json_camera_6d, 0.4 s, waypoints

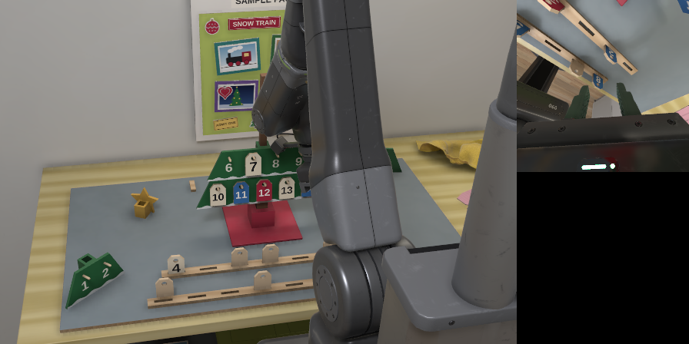R 144 81 1228, 27 91 32, 51 -41 75, 42. Base. Camera 838, 1 -85 -53
{"arm": {"position": [0.144, 0.081, 1.228], "rotation": [-0.816, 0.036, 0.577, 0.513, -0.413, 0.752], "gripper": 0.042}, "base": [0.000, 0.000, 0.000]}

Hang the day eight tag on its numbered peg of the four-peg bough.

{"arm": {"position": [0.178, 0.120, 1.232], "rotation": [-0.335, -0.167, 0.927, 0.937, -0.164, 0.309], "gripper": 0.042}, "base": [0.000, 0.000, 0.000]}
